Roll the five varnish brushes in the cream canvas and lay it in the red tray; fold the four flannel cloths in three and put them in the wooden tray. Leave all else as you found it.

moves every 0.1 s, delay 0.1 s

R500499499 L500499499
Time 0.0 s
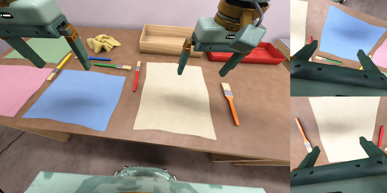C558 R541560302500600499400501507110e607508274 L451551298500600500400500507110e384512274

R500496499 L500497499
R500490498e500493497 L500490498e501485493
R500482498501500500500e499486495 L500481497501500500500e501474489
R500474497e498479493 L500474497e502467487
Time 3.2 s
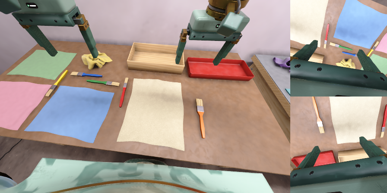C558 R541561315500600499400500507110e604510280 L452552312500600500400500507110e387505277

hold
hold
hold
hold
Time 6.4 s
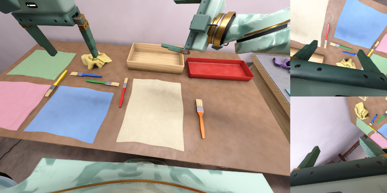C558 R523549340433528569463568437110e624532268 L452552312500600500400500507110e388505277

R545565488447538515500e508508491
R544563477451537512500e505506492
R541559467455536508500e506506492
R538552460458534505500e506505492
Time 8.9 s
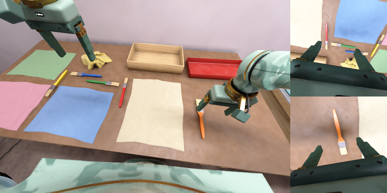C558 R566601291500600500402500518094e631540258 L449558316500600499404500528090e387512281

R500504499 L493518512501518500500
R500504499500500500494 L493518512500518500495
R500505500 L494518512500518500500
R500505500500500500494 L494519513500518500494
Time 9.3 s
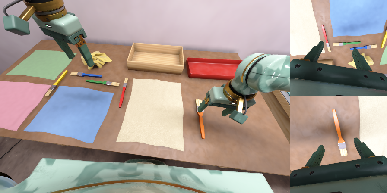C558 R566603291500600500402500518082e631541258 L447566322500600499415501552079e386520283

R500506499 L493520513500518501500
R500506499500500500494 L493520513501518501495
R500506499 L493520513501518500500
R500506500500500500494 L493520513500518500494
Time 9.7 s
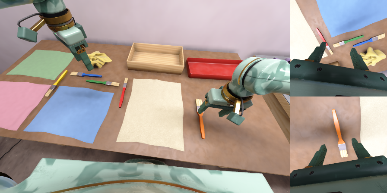C558 R566605291500600500402500518070e631542258 L445573327500600499429500571068e386525285

R500506500 L493521512500518500500
R500506499500500501494 L494521512500518500495
R500506499 L494521512500518500500
R500506499500500500495 L494521512501518500494
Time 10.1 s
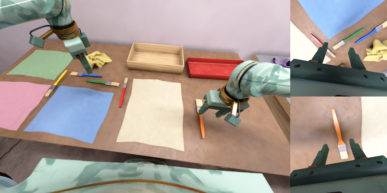C558 R566608291500600500402500518058e631544258 L442583333500600499453501588057e386534287

R500506500 L493522513501518500500
R500505500500500500497 L493523513500519500494
R500505500 L494524512500519500500
R500505499500500500497 L494524511501518500495
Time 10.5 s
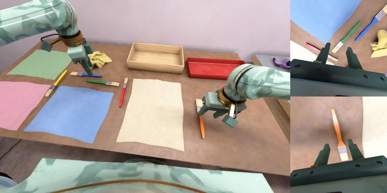C558 R566611291500600500402500518050e631545259 L439593339500600499479501598045e387541288

R500504499 L493525511501518500500
R500504499500500500496 L494526511500518500500
R500504500 L495528511500517500500
R500504500500500500497 L495529510500515500500
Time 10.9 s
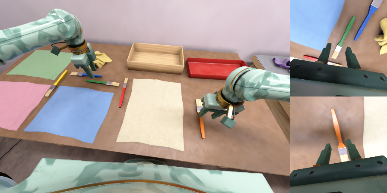C558 R566612291500600500402500518043e631545259 L437602343500600500502500600040e388547289

R500504500 L496528507501509500500
R500504499 L497523504501503500500
L499513501
L500504500
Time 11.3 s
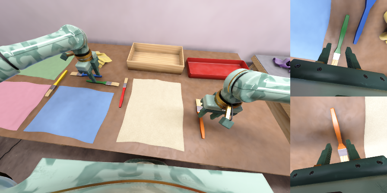C558 R566615291500600499402500518040e630546259 L435614347500600500516500599040e390554290

hold
hold
hold
R500506501 L501506500
R499513501 L503512501
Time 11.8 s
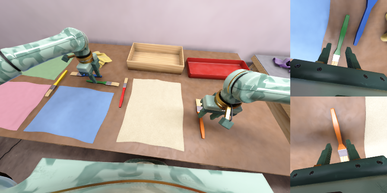C558 R566615291500600500402500518040e630547259 L436615347500600500516500599040e390555290

R499516501 L504515501
R500516501 L503514501
R500515501 L503514501
R500514501 L503513501
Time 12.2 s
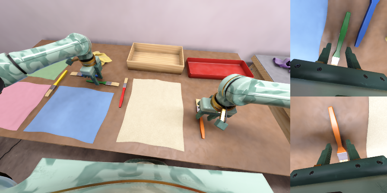C558 R566622291500600499402500518040e629550260 L437621347500600500516500599040e392558290

R499509501 L502509500
R500503500
hold
R500500500500500500496 L500499500500500500496
